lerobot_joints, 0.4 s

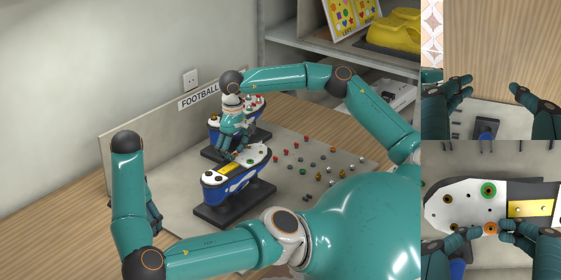R joints 150 30 -97 66 -56 89 138, 531 67 153, 0 0 -100, -27 96 0, 23, tips 0 -21 130, 12 19 131, -12 19 131. L joints 142 122 -83 114 -68 112 49, 349 458 177, 0 -1 -100, 91 41 0, 62, tips 0 40 145, 12 -39 146, -12 -39 147. Torso joints 332. Base. Camera -741 850 1076, 76 -42 -50, -51 -86 -5
{"right_j1.pos": 150.1, "right_j2.pos": 29.6, "right_j3.pos": -96.7, "right_j4.pos": 65.7, "right_j5.pos": -56.2, "right_j6.pos": 88.9, "right_j7.pos": 137.9, "right_grip.pos": 18, "right_thumb_x.pos": 0.0, "right_thumb_y.pos": -21.2, "right_thumb_z.pos": 129.5, "right_index_x.pos": 11.5, "right_index_y.pos": 19.3, "right_index_z.pos": 131.1, "right_middle_x.pos": -11.5, "right_middle_y.pos": 19.1, "right_middle_z.pos": 131.0, "left_j1.pos": 141.5, "left_j2.pos": 122.4, "left_j3.pos": -82.8, "left_j4.pos": 113.6, "left_j5.pos": -67.7, "left_j6.pos": 112.2, "left_j7.pos": 49.1, "left_grip.pos": 49, "left_thumb_x.pos": 0.0, "left_thumb_y.pos": 40.4, "left_thumb_z.pos": 145.1, "left_index_x.pos": 11.5, "left_index_y.pos": -39.1, "left_index_z.pos": 146.4, "left_middle_x.pos": -11.5, "left_middle_y.pos": -38.9, "left_middle_z.pos": 146.6, "t1.pos": 332.0, "forward.pos": 0.0, "left.pos": 0.0, "turn_left.pos": 0.0}

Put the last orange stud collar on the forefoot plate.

{"right_j1.pos": 150.9, "right_j2.pos": 29.7, "right_j3.pos": -96.3, "right_j4.pos": 64.5, "right_j5.pos": -55.7, "right_j6.pos": 90.4, "right_j7.pos": 137.3, "right_grip.pos": 20, "right_thumb_x.pos": 0.0, "right_thumb_y.pos": -22.4, "right_thumb_z.pos": 129.6, "right_index_x.pos": 11.5, "right_index_y.pos": 20.3, "right_index_z.pos": 131.0, "right_middle_x.pos": -11.5, "right_middle_y.pos": 20.3, "right_middle_z.pos": 131.0, "left_j1.pos": 141.5, "left_j2.pos": 122.5, "left_j3.pos": -82.8, "left_j4.pos": 113.6, "left_j5.pos": -67.7, "left_j6.pos": 112.3, "left_j7.pos": 49.1, "left_grip.pos": 50, "left_thumb_x.pos": 0.0, "left_thumb_y.pos": 40.6, "left_thumb_z.pos": 145.1, "left_index_x.pos": 11.5, "left_index_y.pos": -39.4, "left_index_z.pos": 146.4, "left_middle_x.pos": -11.5, "left_middle_y.pos": -39.3, "left_middle_z.pos": 146.6, "t1.pos": 332.0, "forward.pos": 0.2, "left.pos": -0.2, "turn_left.pos": 0.0}
